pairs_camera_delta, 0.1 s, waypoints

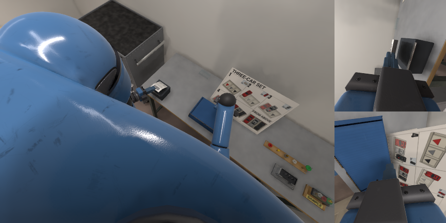R 343 -45 798, 26 3 96, 56 -82 -12, 0. L -99 -164 871, 80 -46 38, -11 50 86, 0. Base. Camera 887, 0 -38 -93

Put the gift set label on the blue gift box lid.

R: position x=+0 y=+0 z=+0 grip=+1 | L: position x=+77 y=-34 z=-12 rotation rx=+0.2 ry=+0.0 rz=-0.6 | base forward=+0 left=+0 turn_left=+0.0
